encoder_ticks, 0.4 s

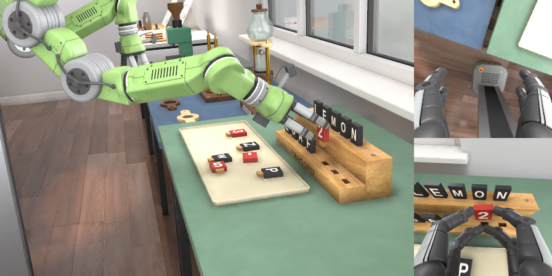R joints 39 -14 45 68 46 -63 67, 577 -475 115, 78 -14 -61, -14 -99 4, 30, tips 18 -22 147, 18 24 147, -18 7 142, -18 -6 142. L joints -4 -57 79 91 128 141 -134, 346 169 147, 6 -5 -100, 10 -99 5, 126, tips 18 74 147, 18 -74 147, -18 -74 147, -18 74 147. Torso joints 761. Base. Camera -14 -1406 460, 33 89 -31, 93 -36 -8
2493,1894,2557,2817,2570,1335,2811,30,18,-22,147,18,24,147,-18,7,142,-18,-6,142,2006,1398,2948,3081,3508,3647,522,126,18,74,147,18,-74,147,-18,-74,147,-18,74,147,761,0,0,2048

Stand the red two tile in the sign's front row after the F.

2489,1894,2552,2812,2548,1368,2844,15,18,-12,144,18,11,143,-18,11,143,-18,-10,143,2006,1398,2949,3080,3508,3648,522,126,18,74,147,18,-74,147,-18,-74,147,-18,74,147,761,0,0,2048
